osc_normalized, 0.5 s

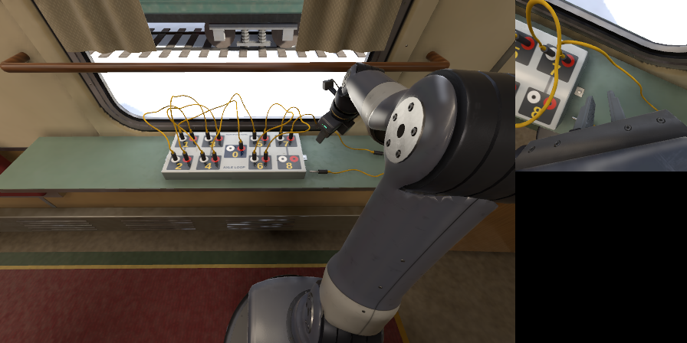R 535 -57 87, 32 9 -94, 63 -76 14, 26. Base. Head 0 50. Camera 18 153 521, 65 0 -76, 0 -100 0

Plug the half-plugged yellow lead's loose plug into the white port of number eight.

[-0.163, -0.211, 0.046, -0.443, 0.258, 0.263, 0.53, 0.000, 0.000, 0.000, 0.000, 0.000]
